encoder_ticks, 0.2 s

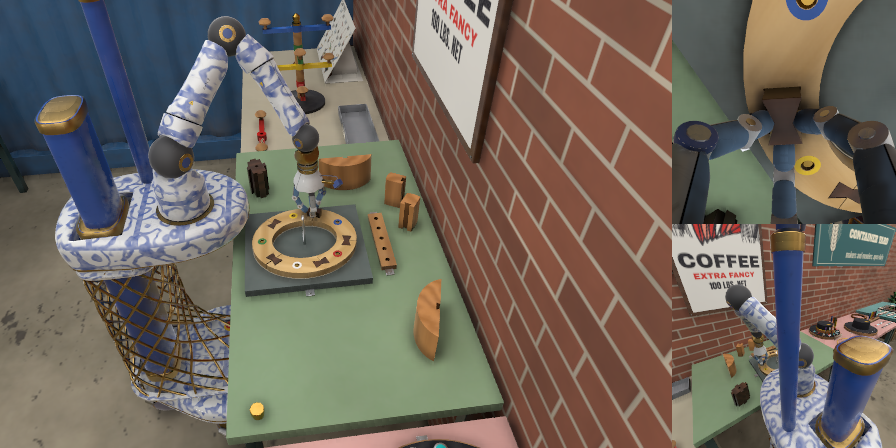R joints -51 41 -50 128 56 36 104, 414 46 64, 0 -2 -100, -81 -58 1, 18, tips 0 -17 146, 16 9 146, -14 8 146. Torso joints 584. Base. Camera 355 -1145 1068, 8 74 -67, 99 -13 -2
1473,2519,1481,3502,2682,2460,3226,18,0,-17,146,16,9,146,-14,8,146,584,0,0,2048

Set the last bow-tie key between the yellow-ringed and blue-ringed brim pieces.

1473,2519,1482,3502,2682,2460,3226,24,0,-20,145,19,11,145,-17,10,145,584,0,0,2048
